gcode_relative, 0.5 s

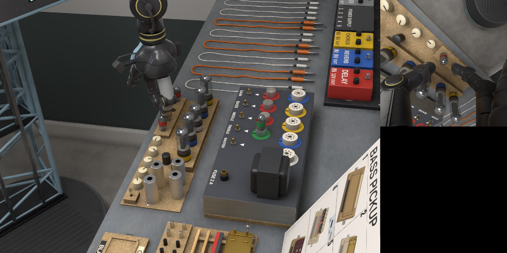R 567 206 81, 0 0 -100, -96 30 0, 29, tips 0 -28 176, 30 118 163, 0 25 178, -30 125 156. Camera 1508 -495 867, -62 52 -59, 68 73 -7

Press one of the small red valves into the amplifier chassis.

G91 G1 X0.1 Y0.2 Z-13.4 A0.0 B0.0 C0.0 S29.3
M100 (index) 0.0 3.8 -2.8
